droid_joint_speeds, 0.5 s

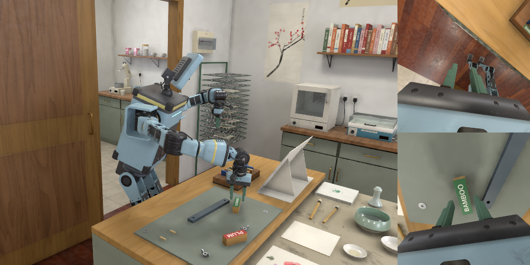R joints 105 46 -96 68 91 -80 111, 585 -385 67, 0 0 -100, -100 -2 0, 45. L joints 122 71 -85 131 105 -101 62, 341 307 241, 0 0 -100, 1 -100 0, 30. Torso joints 463. Base. Camera 717 -1746 742, -23 94 -26, 97 25 4

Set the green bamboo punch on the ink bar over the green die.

[-0.08, -0.02, 0.00, -0.04, -0.02, 0.07, -0.01, 0.59, 0.00, 0.00, 0.00, 0.00, 0.00, 0.00, 0.00, 0.73, 0.000, 0.000, 0.000, 0.000]
